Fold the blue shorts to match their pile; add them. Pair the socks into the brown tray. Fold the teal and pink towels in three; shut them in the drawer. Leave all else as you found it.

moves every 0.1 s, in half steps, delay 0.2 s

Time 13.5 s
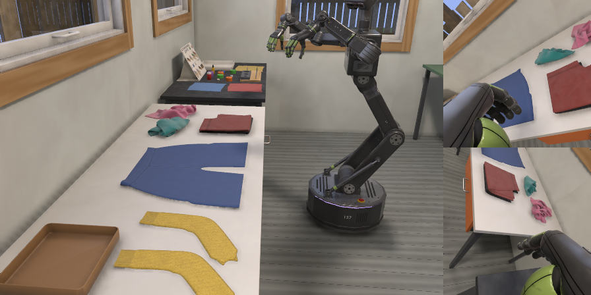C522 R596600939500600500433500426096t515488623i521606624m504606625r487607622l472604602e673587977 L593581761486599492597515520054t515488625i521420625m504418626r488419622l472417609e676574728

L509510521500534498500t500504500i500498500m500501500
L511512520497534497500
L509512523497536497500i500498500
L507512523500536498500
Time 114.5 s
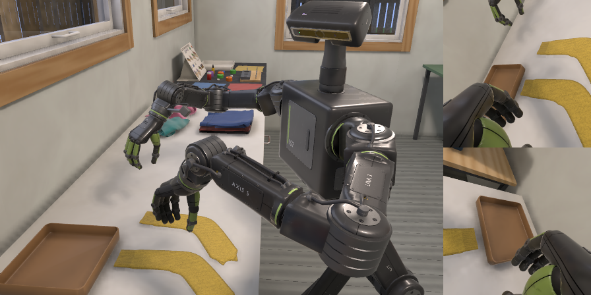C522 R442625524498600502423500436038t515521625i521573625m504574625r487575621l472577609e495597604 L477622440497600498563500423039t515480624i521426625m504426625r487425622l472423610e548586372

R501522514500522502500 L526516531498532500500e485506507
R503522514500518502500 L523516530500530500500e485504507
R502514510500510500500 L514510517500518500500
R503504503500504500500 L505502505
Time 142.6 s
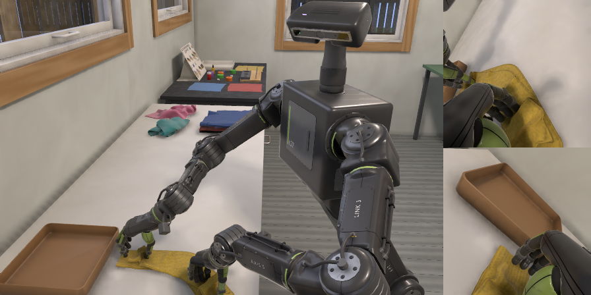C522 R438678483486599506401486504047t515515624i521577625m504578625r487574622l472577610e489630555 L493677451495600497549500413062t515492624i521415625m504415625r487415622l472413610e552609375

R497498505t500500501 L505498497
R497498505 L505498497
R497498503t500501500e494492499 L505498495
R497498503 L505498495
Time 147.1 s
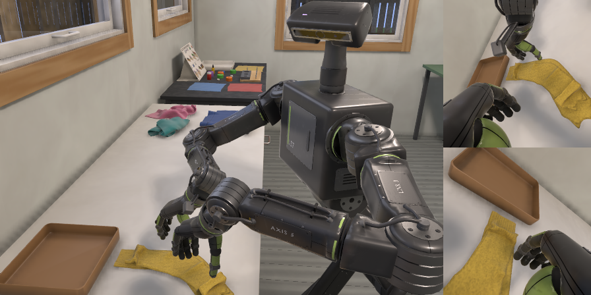C522 R468664481501600505407500537060t515509624i521584625m504584625r488585621l472587609e481618546 L489633420496600497557500418063t515492624i521414625m504414625r487414622l472412609e569587366

R519518483500520500500e506494462 L504488491
L502494500
R500498502
hold
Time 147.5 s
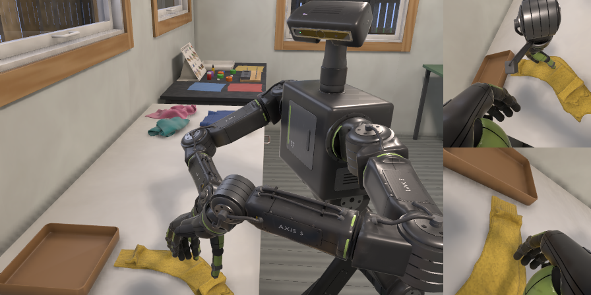C522 R474670475502600505417499555060t515509624i521584625m504584625r488585621l472587609e482614534 L489630415496600497561500420063t515492624i521414625m504414625r487414622l472412609e572586366

hold
R502502502
R502508502
R502510502e498498500
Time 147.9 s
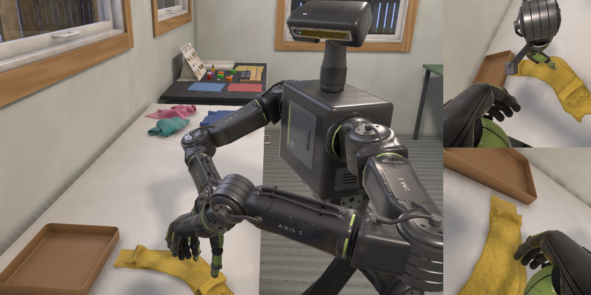C522 R474670475503600505417499555060t515509624i521584625m504584625r488585621l472587609e482614534 L489630416496600497560500420063t515492624i521414625m504414625r487414622l472412609e572586366

R503510503e498496498
R501508504498500500500e498498500
R500508502e500498500
R500510502e500498498
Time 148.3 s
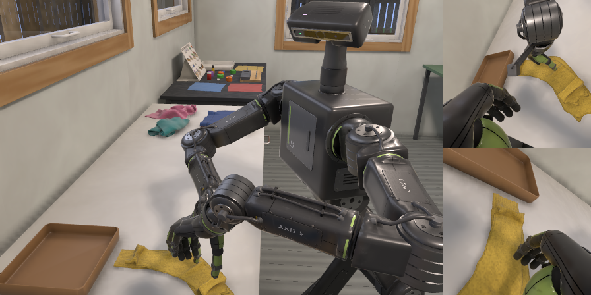C522 R474673475503600505417499555060t515509624i521584625m504584625r488585621l472587609e482614534 L489630415496600497560500420063t515492624i521414625m504414625r487414622l472412609e572586366

R502510502500498498500e500498498
R502510502e500498498
R501508504
R502508502
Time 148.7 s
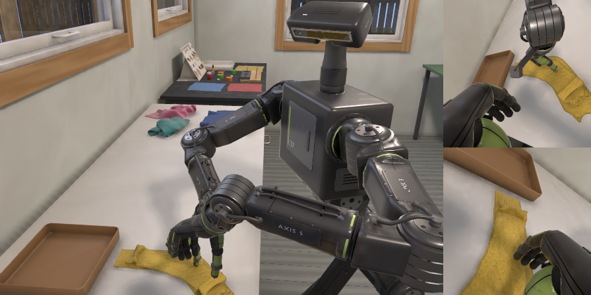C522 R474675475503600504416500555060t515509624i521584625m504584625r488585621l472587609e482614534 L489630415496600497560500420063t515492624i521414625m504414625r487414622l472412609e572586366

R502508502
R502508502
R500508502
R500508502
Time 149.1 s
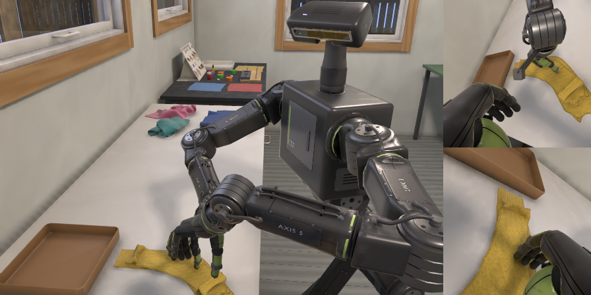C522 R474677475503600504416501555060t515509624i521584625m504584625r488585621l472587609e482614534 L489630415496600497560500420063t515492624i521414625m504414625r487414622l472412609e572586366

R500508502
R502508502
R500498502m500501500
hold
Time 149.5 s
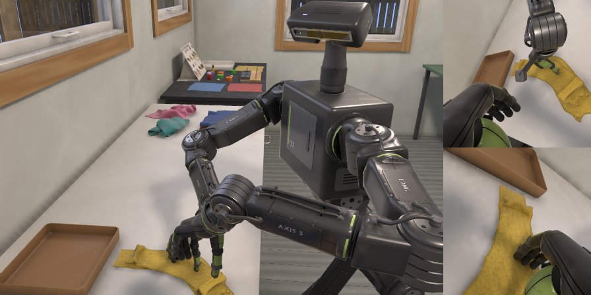C522 R474679475503600504416501555060t515509624i521584625m504584625r488585621l472587609e482615533 L489630415496600497560500420063t515492624i521414625m504414625r487414622l472412609e572586366

hold
R503500503
R503498503
hold
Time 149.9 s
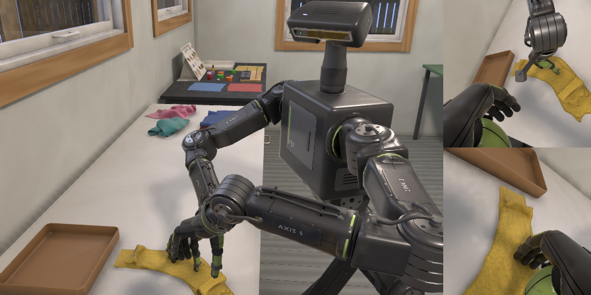C522 R474679475503600504416501555060t515509624i521584625m504584625r488585621l472587609e482615533 L489630415496600497560500420063t515492624i521414625m504414625r487414622l472412609e571586366

Rm500501501
R502502502
R503504503
R503504503
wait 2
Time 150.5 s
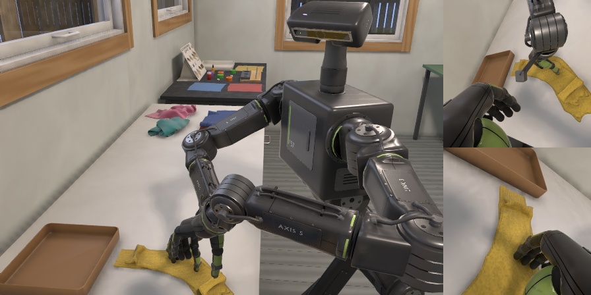C522 R474679475503600504416500555060t515509624i521584625m504584625r488585621l472587609e482615533 L489630415496600497560500420063t515492624i521414625m504414625r487414622l472412609e572586366

R503506503i501500501m500501500
Rt500500501
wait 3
Rt500503500i500499500m500499500r500495500l500494500
Rt501516498i499493499m500496499
Rt502529495i499486498m500492499
Rt503536490i499479497m500488498r500496500l500497500
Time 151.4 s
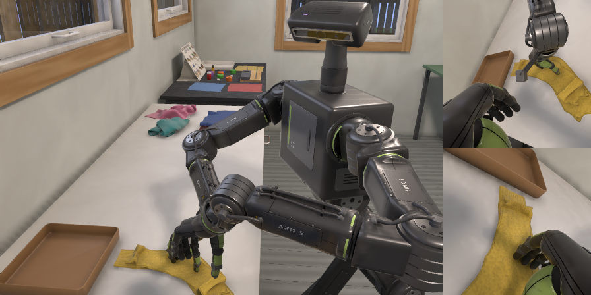C522 R474679475503600504416500555059t515510625i521584626m504584625r488584621l472585609e482615533 L489630415496600497560500420063t515492624i521414625m504414625r487414622l472412609e571586366

Rt503529490i500480496m500486498r500492500l500493500
R502504502t502519492i500483496m500487498r500489500l500489500
R502504502t501511496i500486497m500489499r500489500l500489500
Rt501511496i500486497r500492500l500492500
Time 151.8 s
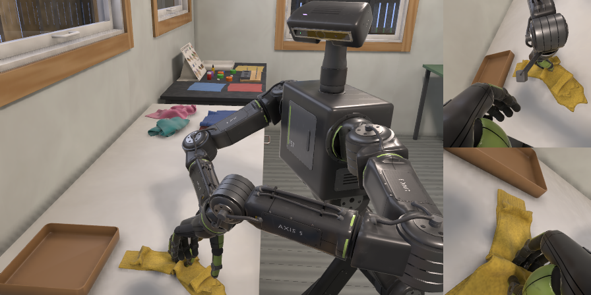C522 R474680475503600504416500555009t517545617i520566623m504571623r488577621l472578609e483616533 L489630415496600497560500420063t515492624i521414625m504414625r487414622l472412609e571586366

R504506501t501514494i500485496m500492499r500494500l500494500
Rt501516493i500484495m500491498r500494500l500495500
hold
Rt502517492i499483495m501491498r500496500l500497500
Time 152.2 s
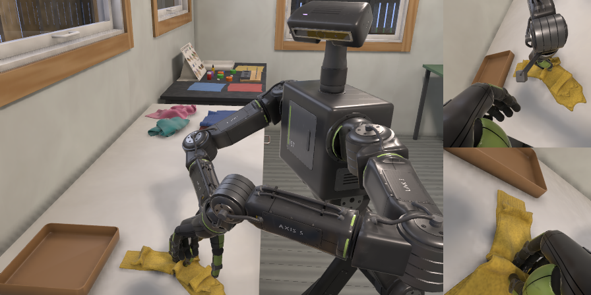C522 R474680475503600504416500555004t517545619i521564624m504564624r488565622l472566609e483616533 L489630415496600497560500420063t515492624i521414625m504414625r487414622l472412609e572586366

R502506502t502518491m501490497r500497500
Ri499482494r500497500l500498500
R505506503t502519491i500482494m500490497r500497500l501498500
R505506503
